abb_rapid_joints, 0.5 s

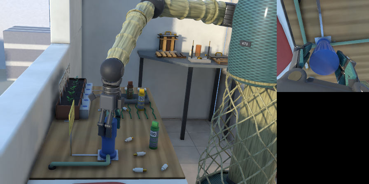R joints 97 8 48 55 -59 -62 -87, 957 -37 120, 1 0 -100, -83 -56 -1, 74. Torso joints 775. Camera 1538 829 633, -60 -73 -33, -78 62 6
MoveAbsJ [96.7,8.3,48.3,55.4,-58.6,-61.6,-87.3], vmax, fine, tool0;
g_MoveTo 73.8;
Set_torso [775.5];

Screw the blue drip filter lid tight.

MoveAbsJ [96.5,8.2,48.4,55.0,-58.4,-61.9,-87.6], vmax, fine, tool0;
g_MoveTo 44.8;
